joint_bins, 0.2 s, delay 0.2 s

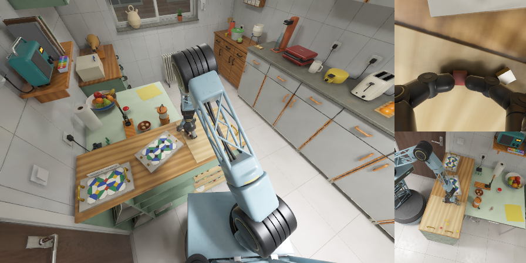R joints -29 50 -11 103 19 28 -32, 674 235 23, 0 1 -100, 79 61 0, 13, tips 0 -20 158, 30 114 166, 0 17 160, -30 115 165. Torso joints 623. Base. Camera 15 201 907, 62 -3 -79, -4 -100 0

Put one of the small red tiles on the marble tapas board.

118 124 123 129 130 132 143 0 128 128 128 128 128 128 128 128 128 128 128 128 128 128 128 128
